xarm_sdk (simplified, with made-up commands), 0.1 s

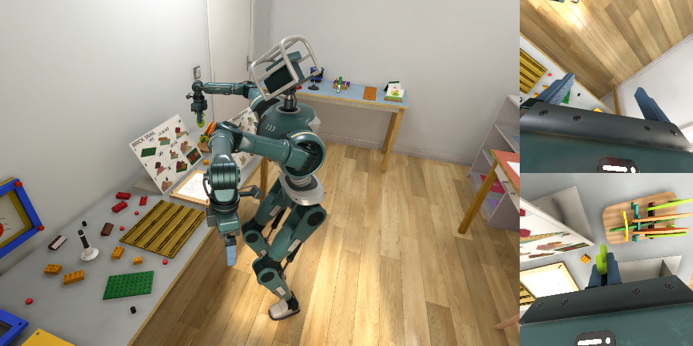R 342 -617 209, 1 1 -100, -60 -80 -1, 5. L 390 545 364, 0 0 -100, 0 100 0, 110. Base. Camera 470 1082 932, -24 -80 -55, -96 27 3
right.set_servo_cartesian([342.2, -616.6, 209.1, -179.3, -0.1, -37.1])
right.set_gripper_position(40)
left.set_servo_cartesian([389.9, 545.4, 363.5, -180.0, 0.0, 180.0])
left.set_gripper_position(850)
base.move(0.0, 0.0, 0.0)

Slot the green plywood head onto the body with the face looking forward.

right.set_servo_cartesian([341.1, -625.0, 210.1, -179.1, -0.3, -38.3])
right.set_gripper_position(0)
left.set_servo_cartesian([389.9, 545.6, 363.5, -180.0, 0.0, 180.0])
base.move(-0.1, -0.2, 0.0)
